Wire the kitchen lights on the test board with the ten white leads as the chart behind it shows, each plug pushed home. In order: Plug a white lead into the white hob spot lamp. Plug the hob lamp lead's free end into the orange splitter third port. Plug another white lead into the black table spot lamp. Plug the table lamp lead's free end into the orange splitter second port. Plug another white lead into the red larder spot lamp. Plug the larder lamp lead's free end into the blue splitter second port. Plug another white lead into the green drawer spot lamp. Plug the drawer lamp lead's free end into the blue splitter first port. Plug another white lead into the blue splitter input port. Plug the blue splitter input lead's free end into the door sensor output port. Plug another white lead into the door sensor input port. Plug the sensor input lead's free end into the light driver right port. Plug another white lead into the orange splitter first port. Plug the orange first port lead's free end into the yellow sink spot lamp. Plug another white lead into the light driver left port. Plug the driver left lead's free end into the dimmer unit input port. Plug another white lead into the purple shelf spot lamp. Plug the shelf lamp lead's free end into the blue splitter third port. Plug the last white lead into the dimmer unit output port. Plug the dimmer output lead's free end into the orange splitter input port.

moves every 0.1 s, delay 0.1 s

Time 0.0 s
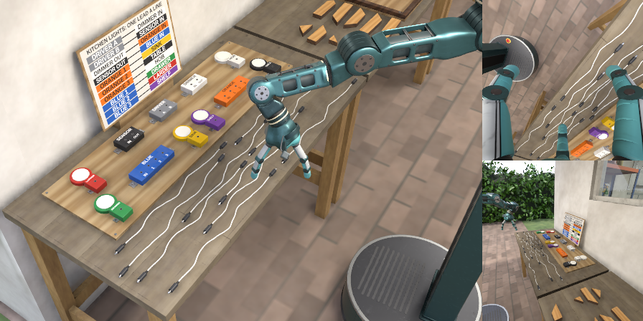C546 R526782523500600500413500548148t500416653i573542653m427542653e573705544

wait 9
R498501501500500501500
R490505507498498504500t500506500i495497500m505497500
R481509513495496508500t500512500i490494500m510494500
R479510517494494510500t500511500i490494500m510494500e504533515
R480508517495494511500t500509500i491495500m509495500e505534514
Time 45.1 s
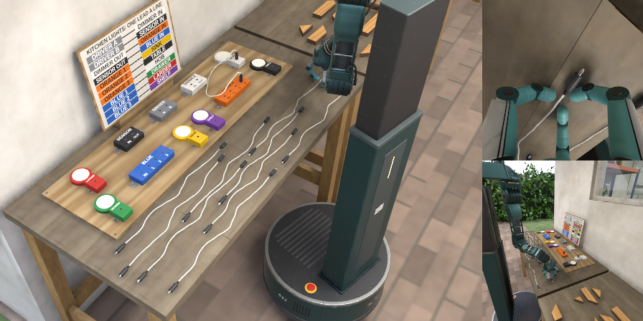C546 R580838689500600500584500446024t500480636i518510636m482510636e580780615

R500499500
Rt500504500i496498500m504497500
Rt500504500i496497500m504497500
Rt500504500i496498500m504497500
Rt500504500i496497500m504497500
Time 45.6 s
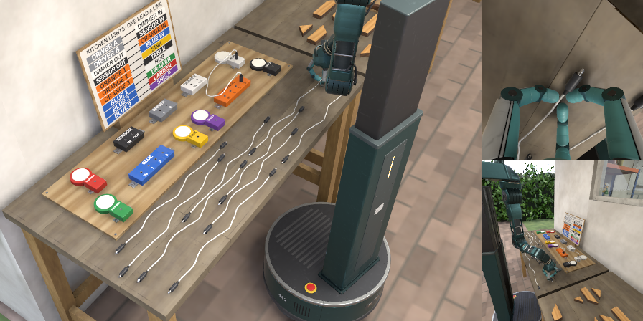C546 R580838689500600500584500446012t500485636i513507637m487507637e580780615

Rt500504500i496497500m505497500
Rt500504500i495497500m505497500
Rt500505500i495497500m505497500
Rt500505499i495497499m505497499
Rt500501499i494497499m506497499
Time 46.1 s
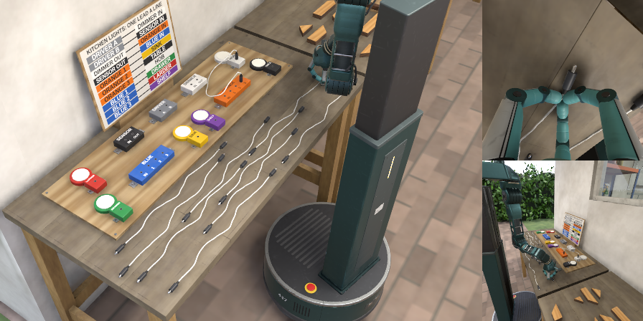C546 R580838689500600500584500446002t500490638i508505638m492505638e580780615

R500500500t500506495i492495493m508495493
R500497500t500517487i480488480m520488480
R499493500t500525477i472484465m528484465
R498487500t500525476i471483462m529483461
R497482501i472484464
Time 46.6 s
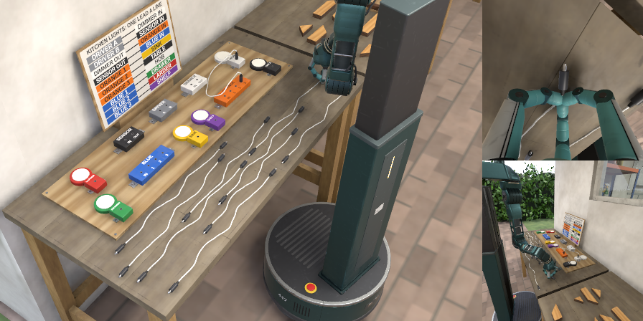C546 R579835689500600500584500446000t500493636i505503636m494503637e580780615

R496481501m529483463
R495484501
R497491501
hold
hold
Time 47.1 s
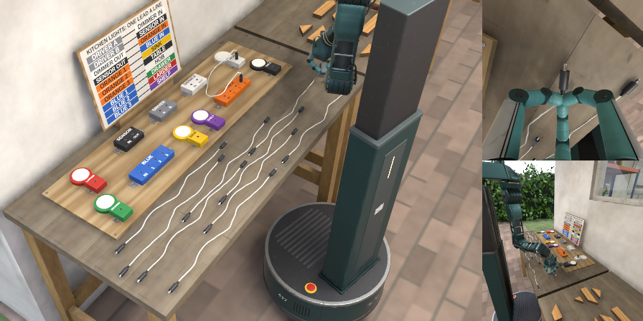C546 R578828689500600500584500446000t500493636i505503636m494503636e580780616

R500500500
R500498500499500500500
R499487501495500501500
R497475502491499501500
R492462501489499502500
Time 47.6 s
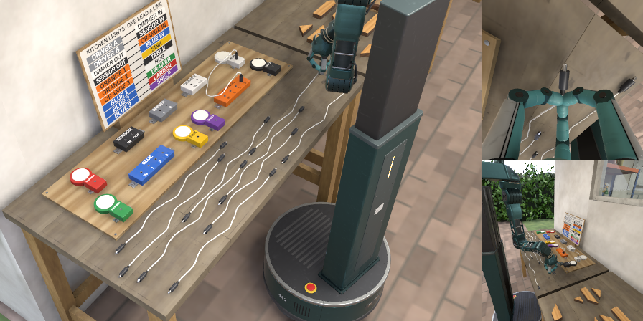C546 R577824689499600495584498446000t500493636i505503636m494503636e580780618

R486454500487500503500
R473459499487501505500
R460469498487502506500
R450484496484500505500
R446495496481497504500
